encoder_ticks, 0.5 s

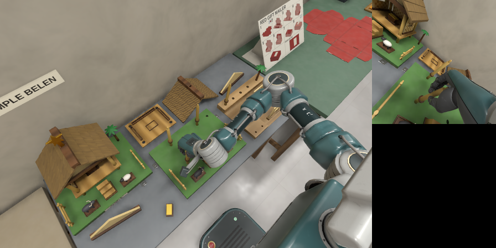R joints 76 32 -97 125 33 -90 96, 457 -4 131, 3 -3 -100, 100 -1 3, 5, tips 15 37 124, 24 56 125, 6 59 125, -10 41 57, -21 38 54. Torso joints 738. Base. Camera 213 198 897, 39 -33 -86, -67 -74 -2
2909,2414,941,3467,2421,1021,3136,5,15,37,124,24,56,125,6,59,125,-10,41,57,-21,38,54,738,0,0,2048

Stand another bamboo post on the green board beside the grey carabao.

2905,2410,938,3463,2417,1019,3135,0,16,37,124,24,56,126,6,58,125,-10,42,57,-20,38,54,738,0,0,2048
